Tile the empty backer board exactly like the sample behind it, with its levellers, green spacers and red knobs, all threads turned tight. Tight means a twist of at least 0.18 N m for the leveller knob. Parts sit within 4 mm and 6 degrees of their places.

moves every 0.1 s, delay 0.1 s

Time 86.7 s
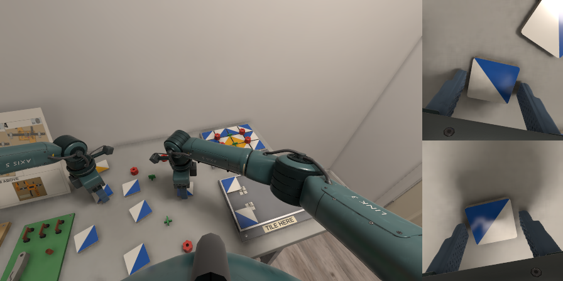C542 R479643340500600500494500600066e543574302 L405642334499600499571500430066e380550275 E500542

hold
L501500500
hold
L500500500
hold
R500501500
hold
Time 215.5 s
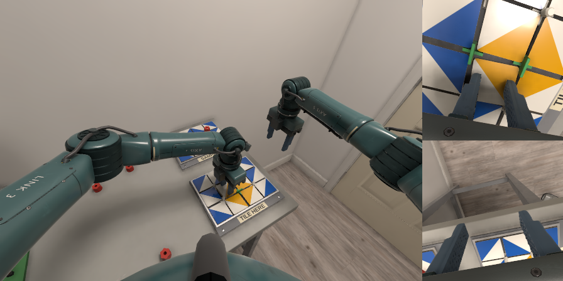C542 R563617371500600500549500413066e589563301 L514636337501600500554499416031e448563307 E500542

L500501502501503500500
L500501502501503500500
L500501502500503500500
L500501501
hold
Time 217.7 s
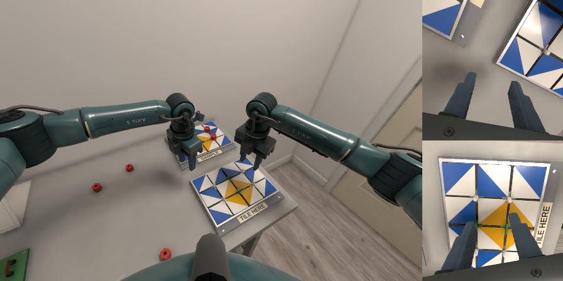C542 R531617344501600501573500431042e589570298 L478617348500600500573500432042e418552305 E500542

R455501462499488500500 L444500517500487500500
R455500462499488500500 L444501517500487500500
R456500462500488500500e473501508 L444500516500487501500
R456500462500488500500e470498508 L444500517500487501500
R456500463499488500500 L446500517500487500500
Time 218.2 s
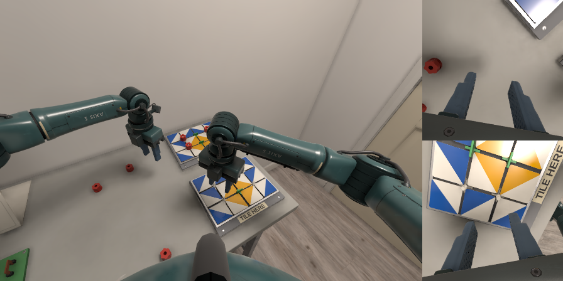C542 R506618323501600501587500450042e577574301 L446617357500600500588500453042e403551297 E500542

R465501470499491500500 L456500513500489500500
R476501479500493500500 L469500509500493501500
R488500490 L484500505500496501500
R496500497
hold
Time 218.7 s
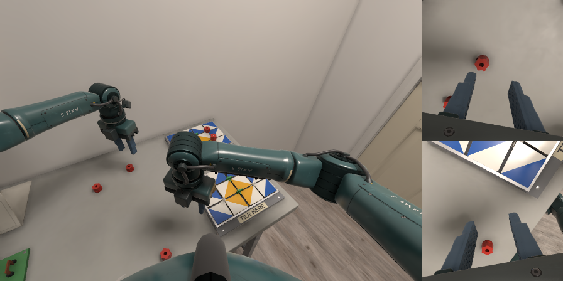C542 R489618309501600501593500464042e563575303 L425617363500600500595500469042e399551295 E500542

hold
hold
hold
B496502504
B486509515
B474516528
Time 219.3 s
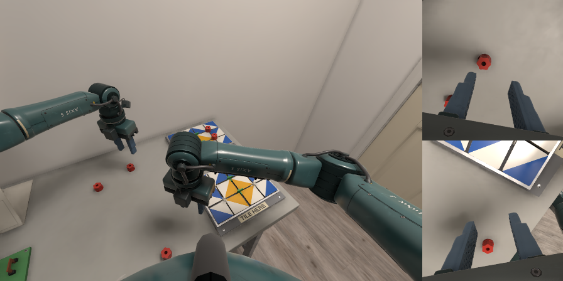C543 R489618309500600501593500464042e563575303 L425617363499600499595500469042e399551295 E500542

R497499497500500500500 B468519534
R498499498 B470517531
B482511519
hold
hold
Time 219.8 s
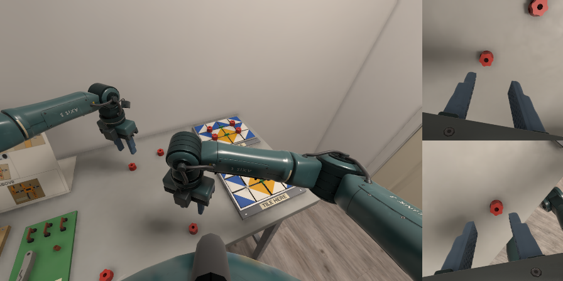C542 R489618309501600501593500464042e563575304 L426617364500600500595500469042e399551295 E500542

hold
hold
hold
hold
hold
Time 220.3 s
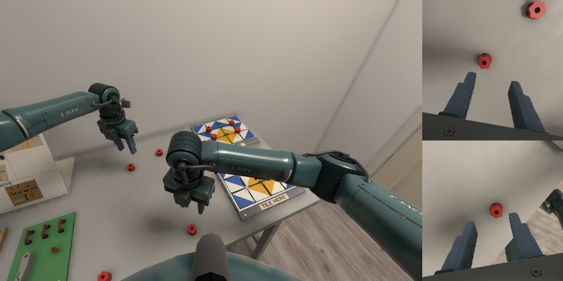C542 R489618309500600500593500464042e563575303 L426617363500600500595500469042e399551295 E500542

hold
hold
R498513492500484500500 L496509500500487500500
R496527484500468500500 L491519499500474500500
R496534486500460500500 L490525498500468500500
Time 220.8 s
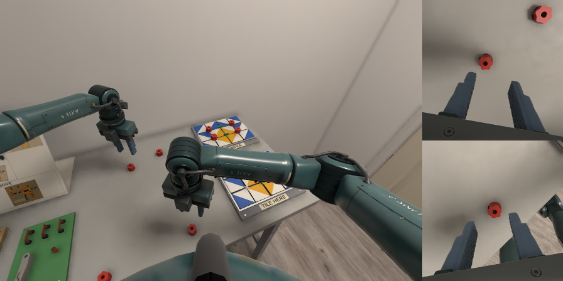C542 R488622307500600500598500481042e563575303 L424620363500600500598500482042e398552295 E500542

R497537492500459500500 L492525499501465500500
R499537497500471500500 L496527499501463500500
R500533499500486501500 L498528500500465500500
R500522500 L499528500500477500500
R501512501500499500500 L500526500500489500500
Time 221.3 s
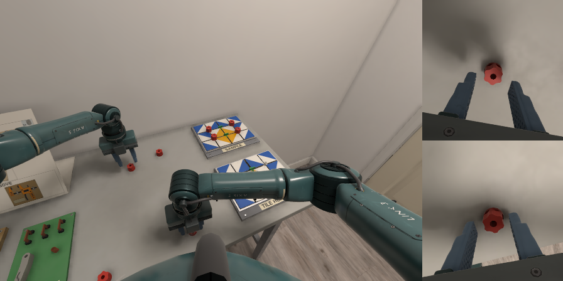C542 R488641303500600500595500531042e562579301 L421635363500600500590500545042e400559294 E500542

L501518500
L500508500
L500503499
R500500500
hold
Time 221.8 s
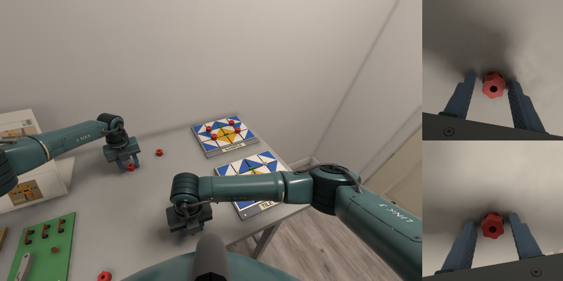C542 R488643304500600500595500532042e562580300 L421641363500600500587500549042e403563294 E500542

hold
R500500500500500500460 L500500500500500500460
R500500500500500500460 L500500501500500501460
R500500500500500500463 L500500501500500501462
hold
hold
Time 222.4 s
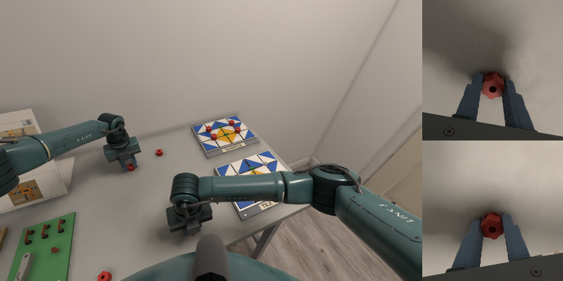C542 R488643304500600500595500532026e562581300 L421641363499600500587501549026e403563295 E500542

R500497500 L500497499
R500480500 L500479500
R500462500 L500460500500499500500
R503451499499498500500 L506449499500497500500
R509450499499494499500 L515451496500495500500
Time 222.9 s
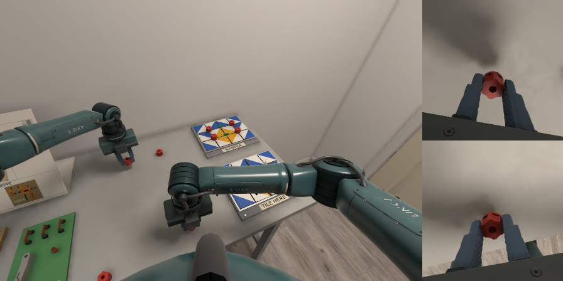C542 R488632304500600500595500532026e563577302 L422629363499600500586501550026e400558294 E500542

R527463499500482499500 L533466491500489500500
R545480497500470500500 L549486486500482500500
R553492497500463500500 L557497485500480500500
R555498497500461500500 L558499485500480499500e518499513
R556501496500461499500 L557500484500479499500e520499513
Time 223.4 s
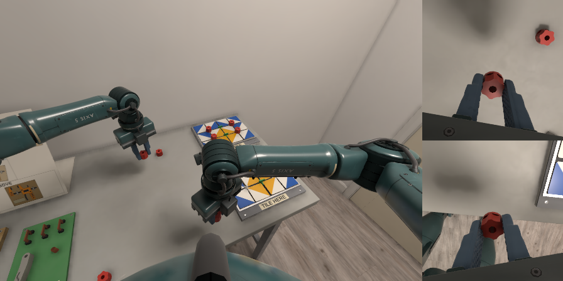C542 R508617303500600500568500573026e580566304 L445617356499600500569500572025e400553296 E500542

R556501497500461499500 L557500484500479500500e524503513
R556501497500460500500 L558501483500479500500
R554501500500459500500 L558500483500479499500
R545500513500458499500 L557500484500480499500
R533500528500458499500 L556500485500480500500
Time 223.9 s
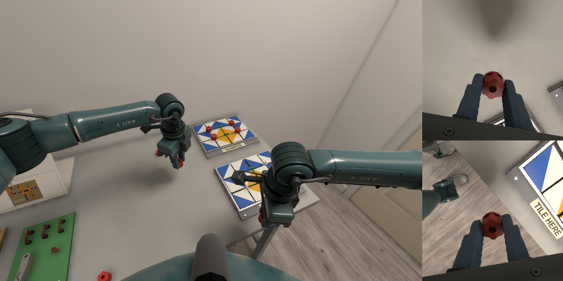C542 R539617302499600500499500600025e610558289 L477617348500600500536500593025e415555303 E500542

R521500543500459499500 L556501485499479500500
R513500553500459500500 L556500484500479499500
R508500556500460500500 L545500487500484500500
R507500556501460500500 L531500491500489500500
R507499556501460500500 L516500496500494499500
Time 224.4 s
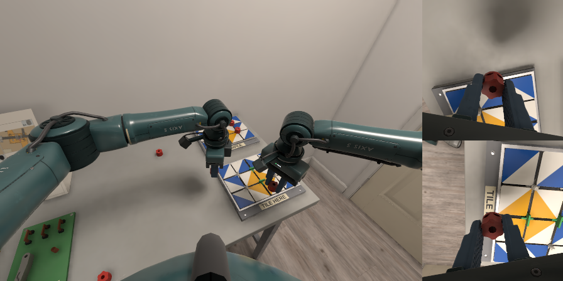C542 R548618328500600499429501570025e612553289 L505618340499600500502500600025e436557308 E500542

R508500556501460500500
R508500556501460500500
R507500554501462500500 L499500500500500500500
R505500543501468500500
R504500530501477499500
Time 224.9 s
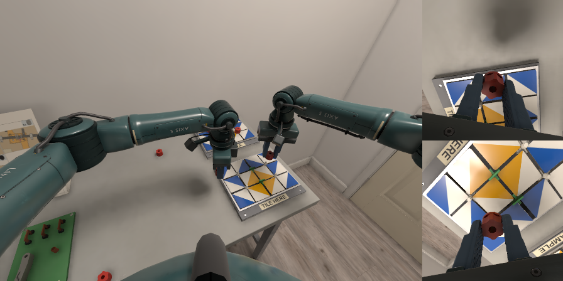C542 R553618358499600499400500505025e599552299 L508618339500600500498500600025e440558308 E500542

R502500516501488499500
R500500505501496500500
hold
hold
R502515499
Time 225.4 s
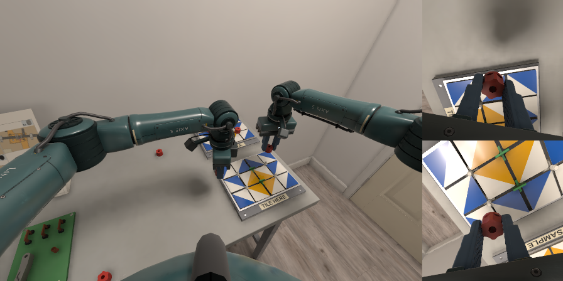C542 R554617364500600500401500489025e594552302 L507618339500600500499500600025e439558308 E500542

R504529498
R504530499
R502522500
R500513499
R500506500
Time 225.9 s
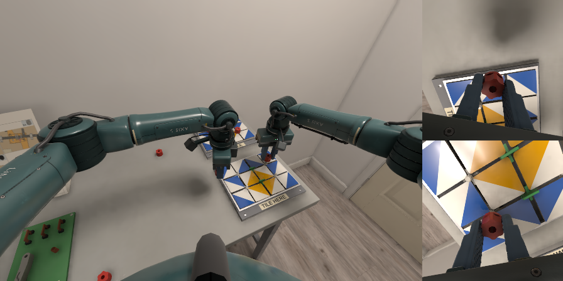C542 R555630364500600500401500489025e593557301 L507618339500600500499500600025e439558308 E500542

hold
R500501500
hold
hold
R500504500500486500500
R500507501501474500500
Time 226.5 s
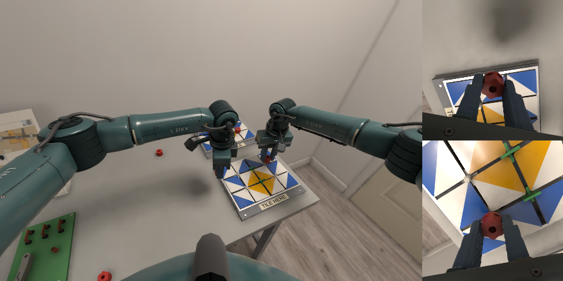C542 R555631364500600500401500486025e592558301 L507618339500600500499500600025e440558308 E500542

R500507501501481500500
R500506500
R500505500
R500503500
hold
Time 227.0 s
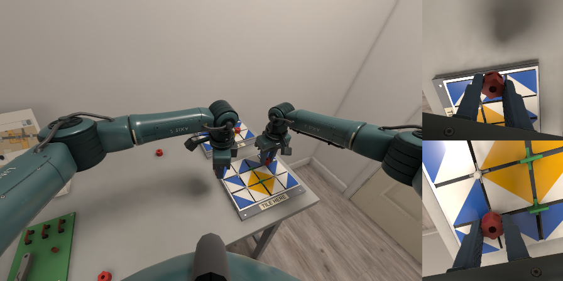C542 R555634364500600501407500464025e592559301 L507618339500600500499500600025e440558309 E500542

hold
R500502500499523500500
R500502500499546501500
R500502500500554501500
R500502500500554500500
R500502500500555500500
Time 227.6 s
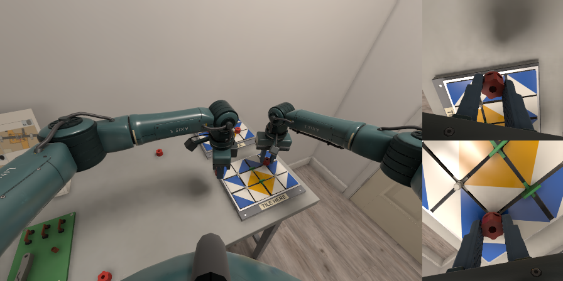C542 R555634364500600500402500517025e592560301 L507618339500600500499500600025e440558309 E500542

R500502500500555501500
R501502500500555501500e501499500
R500502500500555501500
R500502500500555500500
R500502500500555500500
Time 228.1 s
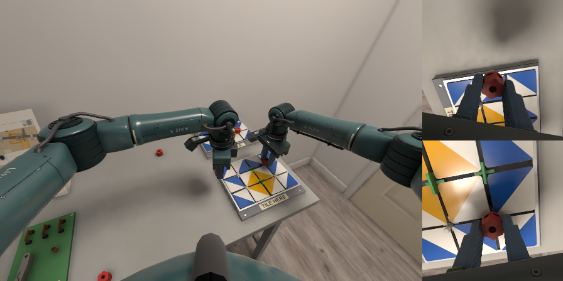C542 R555635364500600500465500594025e592560301 L507618339500600500499500600025e440558309 E500542

R500502500500554501500
R501502500500554501500
R500502500499555500500
R500502500499556500500
R500502500500555500500
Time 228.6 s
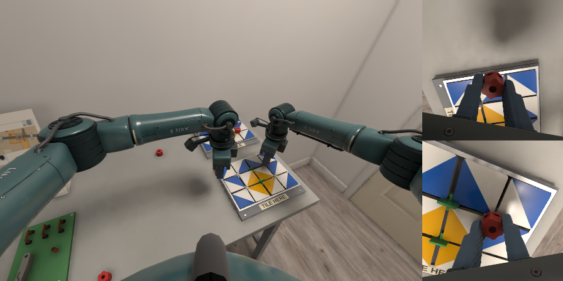C542 R555635364500600500562500578025e592562301 L507618339500600500499500600025e440558309 E500542

R500502500500555500500
R500502500500555500500
R500502500500556500500
R500502500500556501500
R500502500499554501500
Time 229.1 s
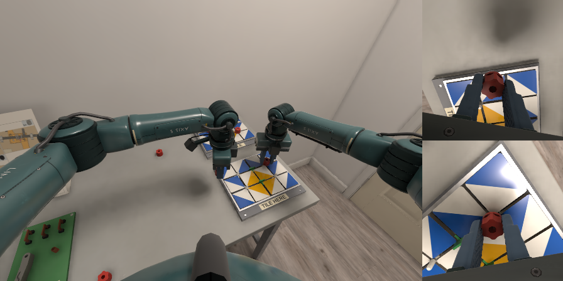C542 R555635364500600500599500485025e592563300 L507618339500600500499500600025e440558309 E500542

R500502500499554501500
R500502500500555500500
R500502500500555500500
R500502500499555501500
R500502500499555501500
